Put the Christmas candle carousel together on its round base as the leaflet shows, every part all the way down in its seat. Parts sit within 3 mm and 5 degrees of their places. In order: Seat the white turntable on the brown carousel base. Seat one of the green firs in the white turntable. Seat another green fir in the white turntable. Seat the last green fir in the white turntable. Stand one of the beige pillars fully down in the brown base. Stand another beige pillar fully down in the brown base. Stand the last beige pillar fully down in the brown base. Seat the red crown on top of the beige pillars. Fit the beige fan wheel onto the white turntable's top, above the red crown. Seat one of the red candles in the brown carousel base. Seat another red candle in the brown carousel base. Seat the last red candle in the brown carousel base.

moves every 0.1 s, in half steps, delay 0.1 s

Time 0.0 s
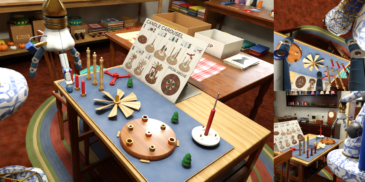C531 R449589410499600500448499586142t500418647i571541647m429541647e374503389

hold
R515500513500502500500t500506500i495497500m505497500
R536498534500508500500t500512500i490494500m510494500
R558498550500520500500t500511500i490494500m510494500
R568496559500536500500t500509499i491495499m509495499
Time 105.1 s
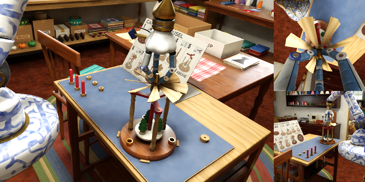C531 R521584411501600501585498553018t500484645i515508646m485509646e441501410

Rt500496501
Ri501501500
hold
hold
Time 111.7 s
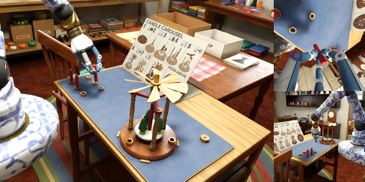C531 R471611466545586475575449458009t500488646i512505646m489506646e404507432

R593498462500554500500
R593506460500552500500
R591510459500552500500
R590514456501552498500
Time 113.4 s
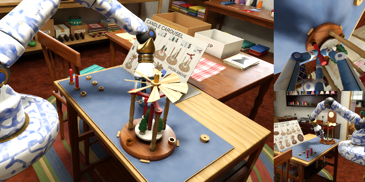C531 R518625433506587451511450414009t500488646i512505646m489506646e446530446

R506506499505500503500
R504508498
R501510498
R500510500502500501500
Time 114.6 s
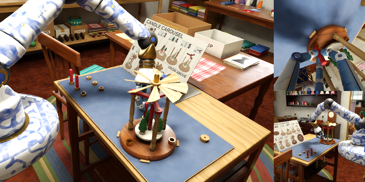C531 R519630433505588453512453413009t500488645i512506646m489507646e449532446

hold
Rt501508496i485492492
hold
hold
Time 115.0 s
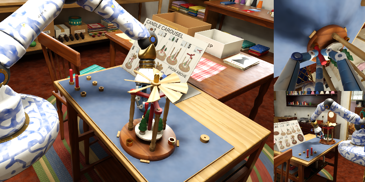C531 R519630433504588453512453413009t500488645i512506647m489506646e448532446

hold
Rt501506497i489495494m511495494
Rt500502499i496498498m504498498
Rt500499500i501500500m499500500
Rt500499500i501501500m499501500
Rt500498500i501501500m499501500
Rt500498500i502501500m498501500
Rt500494500i505503499m495503499
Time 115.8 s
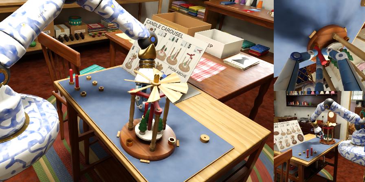C531 R519630433505588453512453413014t500486646i514507647m487508647e448532446

Rt500494500i505504499m494503499
Rt500495501m495503500
Rt500497500
Rt500498500
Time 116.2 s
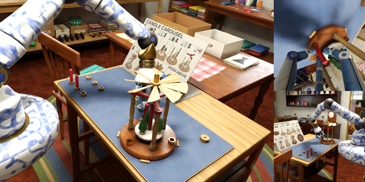C531 R519630433504588453512453413026t500479646i519510646m481511646e448532446

Rt500499500
hold
hold
R498478511t500498500i501501500m499501500
R495454526
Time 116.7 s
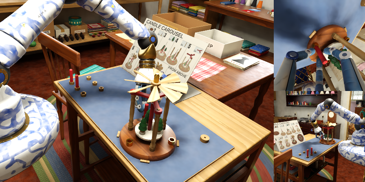C531 R519629433504588453512453413028t500478646i519511646m481511647e448531446

R487440535
R474436540500496500500
R443434551498482499500
R413438558498468499500
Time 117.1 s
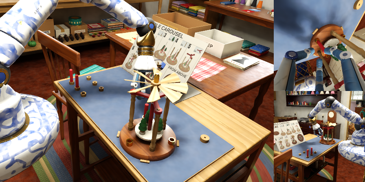C531 R515616441506588454514453413031t500477646i520512646m480512647e439524445

R396448559498456499500
R392458557497450501500
R390466553496446500500
R387472551496444500500
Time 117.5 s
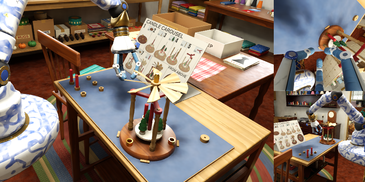C531 R493605454523588458542452423031t500476646i520512646m480512647e417511438

R386476548498444499500
R387482546498446499500
R385488545498446499500
R384494544498446499500
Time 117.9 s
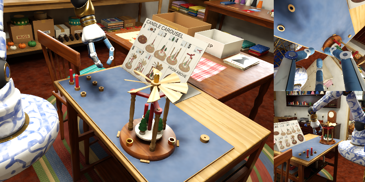C531 R469601465540587470569450448031t500476646i520512646m480512647e403502426

R384502544498446499500
R388512545498446499500
R393530548498448499500
R402548549498452499500
